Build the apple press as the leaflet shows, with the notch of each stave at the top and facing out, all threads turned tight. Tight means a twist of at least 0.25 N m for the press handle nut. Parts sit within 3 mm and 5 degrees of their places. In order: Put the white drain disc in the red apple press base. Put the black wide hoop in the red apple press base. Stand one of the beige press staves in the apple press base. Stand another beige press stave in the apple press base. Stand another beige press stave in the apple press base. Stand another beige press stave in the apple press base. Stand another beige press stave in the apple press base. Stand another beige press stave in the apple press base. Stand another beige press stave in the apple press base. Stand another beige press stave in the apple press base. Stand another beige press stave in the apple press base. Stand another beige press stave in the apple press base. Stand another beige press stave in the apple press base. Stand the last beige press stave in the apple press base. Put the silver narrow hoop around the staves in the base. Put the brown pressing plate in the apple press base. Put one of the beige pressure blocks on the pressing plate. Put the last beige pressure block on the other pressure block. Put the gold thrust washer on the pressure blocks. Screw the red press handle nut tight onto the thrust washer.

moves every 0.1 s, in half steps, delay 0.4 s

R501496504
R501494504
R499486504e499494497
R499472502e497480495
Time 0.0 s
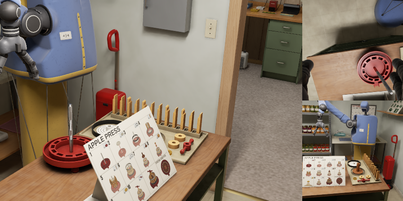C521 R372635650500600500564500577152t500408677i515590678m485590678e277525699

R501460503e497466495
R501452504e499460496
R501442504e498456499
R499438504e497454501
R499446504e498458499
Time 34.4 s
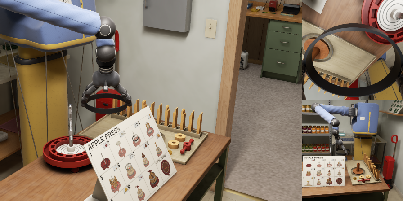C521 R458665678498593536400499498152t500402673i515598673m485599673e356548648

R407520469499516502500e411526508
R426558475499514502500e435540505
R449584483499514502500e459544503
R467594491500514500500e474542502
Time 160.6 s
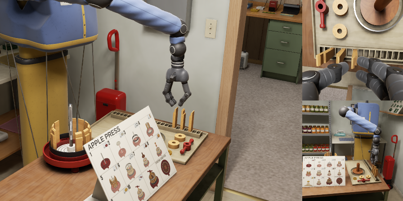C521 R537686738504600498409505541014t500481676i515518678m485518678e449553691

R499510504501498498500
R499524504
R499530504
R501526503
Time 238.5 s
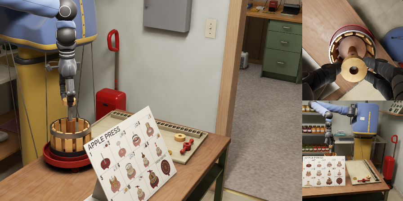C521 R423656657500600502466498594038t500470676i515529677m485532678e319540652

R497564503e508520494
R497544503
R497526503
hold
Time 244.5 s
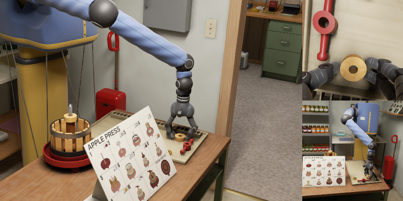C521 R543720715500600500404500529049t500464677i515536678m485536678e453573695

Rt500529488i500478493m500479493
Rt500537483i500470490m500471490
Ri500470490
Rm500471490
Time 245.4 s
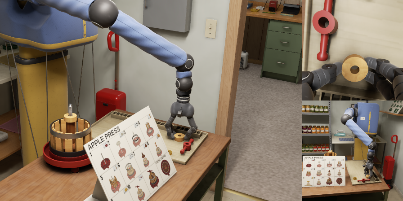C521 R543720715500600500404500529039t500471675i515533678m485532678e453573695

R497436503
R488410498501502498500
R472398489
R442406472502504501500e446432448
R416422461501506503500
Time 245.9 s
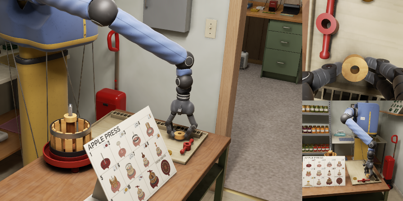C521 R543715715500600499404500529039t500471675i515533678m485532678e452571694

R400440454501506503500
R394448452501506503500
R392454451501508503500
R393454449499508502500e405464443
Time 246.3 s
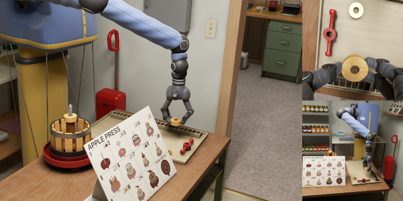C521 R534696711501600500405501531039t500471675i515533678m485532678e444558685

R392454451499506502500e403460448
R390454450501506503500
R392454451501508503500
R393452449501508503500
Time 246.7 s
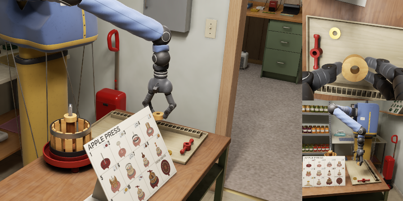C521 R513686700501600500407501536039t500471675i515533678m485532678e424548671

R393454449501508503500t500534485i500469489e388474464
R393452449501506503500e388472471
R392452451499506502500e386476476
R392452451499508502500e381482479
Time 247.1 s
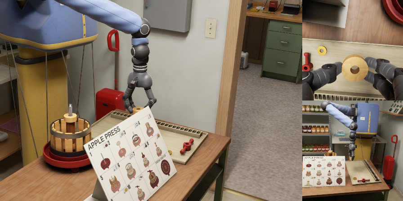C521 R491676689501600500408501540039t500471675i515533678m485532678e402540660

R392454451501508503500e379486484
R392452451501506503500e379484491
R392454451499506502500
R395452450499506502500
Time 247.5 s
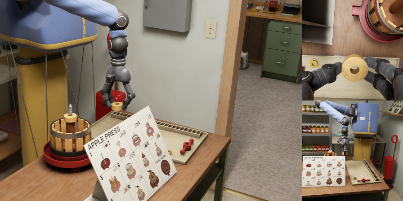C521 R468667678501600500410501544039t500471676i515533678m485532678e377534653

R393454449499506504500
R398456453499506502500e383504509
R416478461e408510509
R437500473499504502500
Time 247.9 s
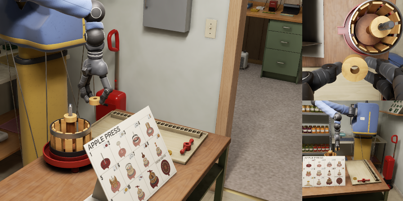C521 R446658668501600500413501549039t500471676i515533678m485532678e350530651

R468508487
hold
R501498503
hold
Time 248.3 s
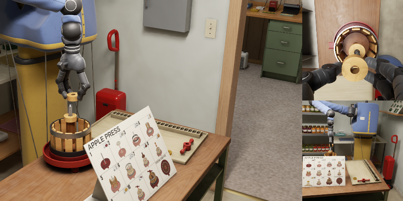C521 R426652658501600500414501552039t500471676i515533678m485532678e325531652

hold
hold
R499494504
hold
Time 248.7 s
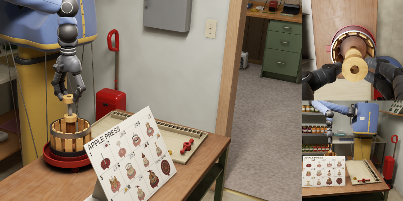C521 R424653657500600500415500553039t500471676i515533678m485532678e321533652

hold
hold
R503502503501500503500
R508506503503500505500
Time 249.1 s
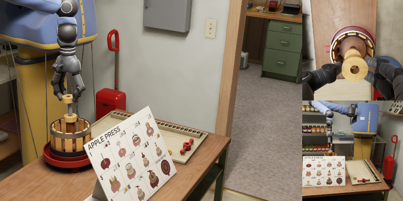C521 R424653657500600500415500553039t500471676i515533678m485532678e321533653

R508510503503500505500
R504512501
R499514504
R499516504
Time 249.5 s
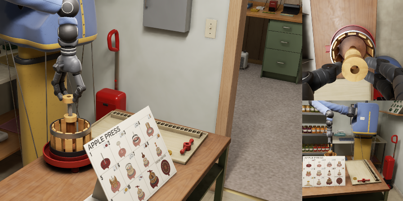C521 R424653657499600500415499553039t500471676i515533678m485532678e322533652

R499526504
R501536503
R501540503e512516496
R499538502
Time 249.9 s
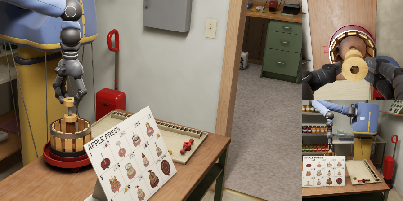C521 R425656657497600501415497553039t500471676i515533678m485532678e326533652

R499528504
R499518504
R499506502
R499500504
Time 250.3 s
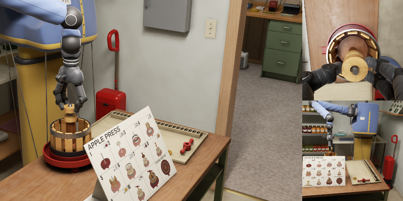C521 R425664657497600501415497552039t500471676i515533678m485532678e328536651

hold
hold
hold
Rt500534486i500469488
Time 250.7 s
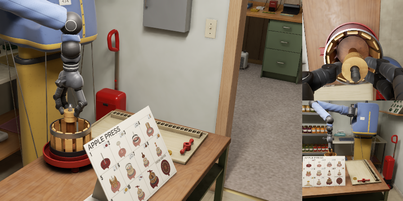C521 R425668657497600501415497552039t500471676i515533678m485532678e329538650

hold
R501498503
hold
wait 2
Rt500523492i500475494m500477494
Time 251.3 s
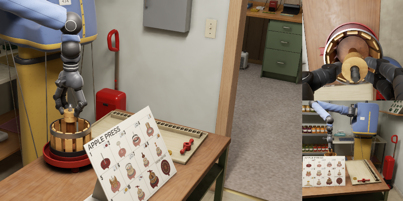C521 R425668657497600501415497553039t500471676i515532678m485531678e329538650

Rt500507502i500493502m500494502
Rt500477509i500518506m500520506
Rt500450504i500542504m500538505
Rt500445498i500548500m500549500
Rt500462493i500536495m500538495
